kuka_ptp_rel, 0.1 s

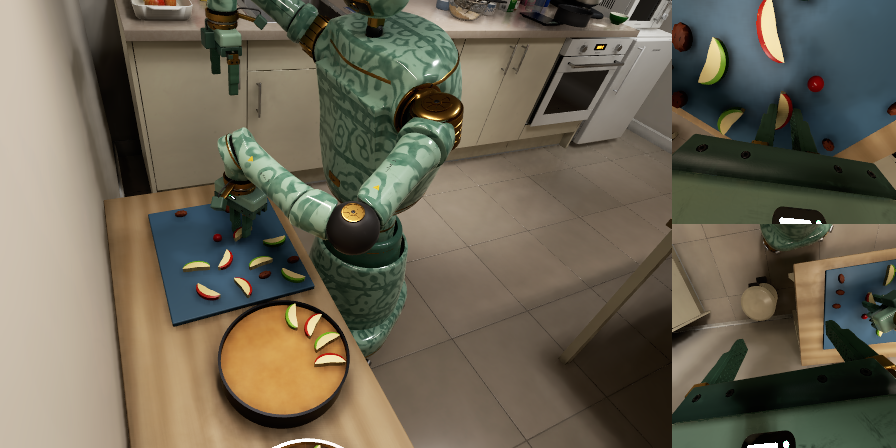R joints 140 43 -100 120 -95 110 -141, 407 -164 271, 0 0 -100, 0 100 0, 110. L joints 85 30 -82 108 112 -114 -40, 469 102 34, 0 0 -100, 44 -90 0, 20. Torso joints 224. Base. Camera 730 792 704, -46 -60 -65, -85 50 14

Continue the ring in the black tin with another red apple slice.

R: PTP_REL {A1 -0.02, A2 -0.07, A3 -0.01, A4 -0.06, A5 0.00, A6 0.00, A7 0.00}
L: PTP_REL {A1 1.28, A2 0.90, A3 0.08, A4 0.34, A5 1.56, A6 -0.27, A7 1.17}
L: GRIP(18.3)
